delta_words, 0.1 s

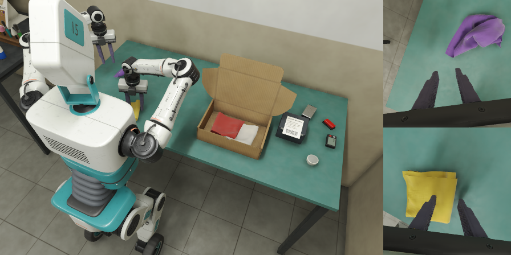R -276 980 932, -7 100 0, 100 7 -1, 51. L -439 880 1177, 0 100 0, 98 0 19, 40. Base. Camera 1018, 0 77 63, 100 -1 0

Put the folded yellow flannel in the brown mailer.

R left 1 down 13 away 1 tipaway 0 L right 0 B500500500
